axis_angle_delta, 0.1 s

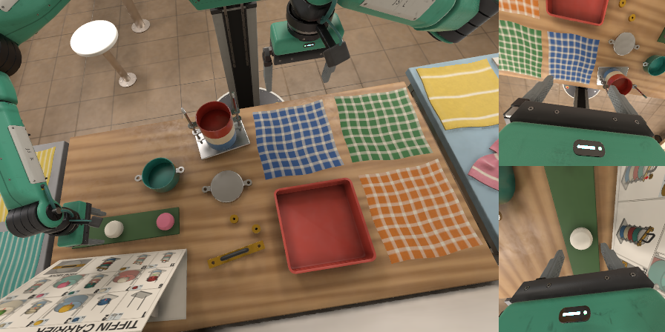R 673 -515 79, 0 -1 -100, 100 2 0, 73. L 493 94 378, 0 0 -100, 0 -100 0, 110. Base. Camera 816 -29 763, -36 -1 -93, 14 99 -6

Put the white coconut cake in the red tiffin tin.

right position: 0.0 0.0 -0.3; rotation: -0.49 -0.87 -0.08 0.2
left position: 0.0 0.0 0.0; rotation: -0.71 -0.70 0.02 0.1
base: 0.0 0.0 0.0
